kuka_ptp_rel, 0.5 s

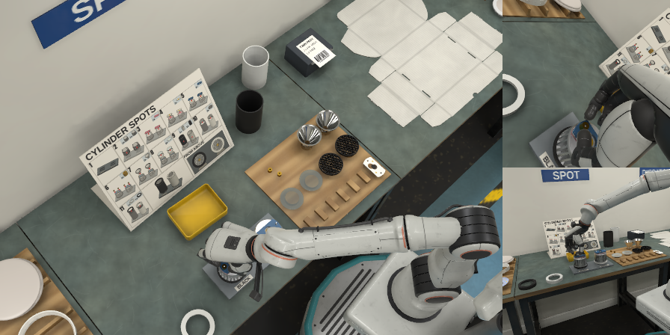R joints -41 0 110 -34 44 25, 508 352 90, -1 -1 -100, 95 32 -1, 7, tips 24 46 154, 25 87 157, 9 62 105, -14 57 94, -30 56 85. Torso joints 325. Base. Camera 214 678 1566, 26 -36 -89, -76 -65 4

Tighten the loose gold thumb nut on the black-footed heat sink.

PTP_REL {A1 7.43, A2 0.82, A3 -0.85, A4 33.93, A5 -3.04, A6 -52.36}
GRIP(7.4)
